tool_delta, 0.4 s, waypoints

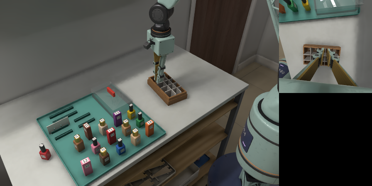R 82 735 998, -1 100 0, -41 0 91, 12. Base. Camera 827, -1 64 77, 100 2 0

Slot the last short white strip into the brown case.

R587493468500499558500 B500500500
